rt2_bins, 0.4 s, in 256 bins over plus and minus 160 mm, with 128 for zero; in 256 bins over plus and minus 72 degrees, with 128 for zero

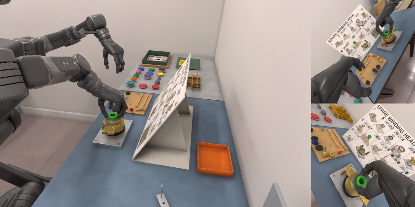R 476 -18 90, 0 0 -100, 97 26 0, 31, tips 14 23 124, 23 69 126, 7 70 126, -10 43 56, -22 42 50. L 434 274 162, 0 0 -100, -81 58 0, 61, tips 15 -9 124, 24 -85 126, 6 -85 125, -10 -40 66, -21 -40 59. Base. Camera 619 -703 533, 2 87 -50, 100 -1 3

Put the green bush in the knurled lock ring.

0 128 128 126 128 128 128 210 127 121 130 128 131 129 128 131 129 128 128 128 128 128 128 128 128 128 128 128 128 93 128 128 128 128 128 128 128 128 128 128 128 128 128 128 128 128 128 128
